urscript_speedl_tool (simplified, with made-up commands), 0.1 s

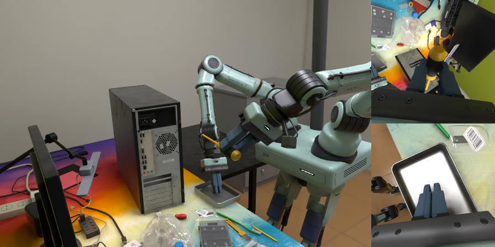R 99 593 1041, 8 87 -49, -95 -8 -29, 6. L 97 281 695, -72 67 19, -69 -66 -30, 26. Camera 618, -1 29 96, 100 4 0

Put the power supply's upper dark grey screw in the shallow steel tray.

right: speedl(in_tool([0.000, 0.000, 0.000, 0.00, 0.00, 0.00]), a=5)
right: rq_move(189)
left: speedl(in_tool([0.000, 0.000, 0.000, 0.00, 0.00, 0.00]), a=5)
left: rq_move(255)
